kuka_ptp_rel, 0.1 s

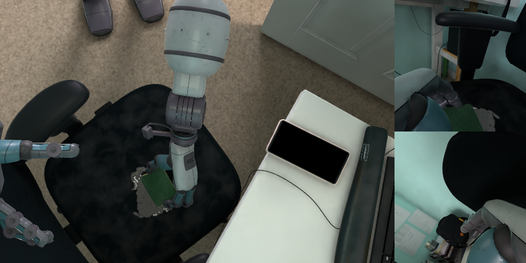R joints 21 6 0 127 32 -37 69, 671 -114 981, 55 83 -4, 83 -55 -4, 119, tips 21 -14 152, 30 130 154, 6 130 155. L joints 34 11 -27 78 12 -29 55, 715 10 513, 18 -59 -79, -96 -29 0, 77, tips 22 -9 153, 30 -106 154, 6 -108 155. Torso joints 448. Camera 688 114 1678, -7 2 -100, 26 96 0

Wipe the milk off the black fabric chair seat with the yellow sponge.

L: PTP_REL {A1 0.66, A2 0.62, A3 -0.28, A4 -0.74, A5 1.18, A6 0.44, A7 -0.37}
L: GRIP(61.9)
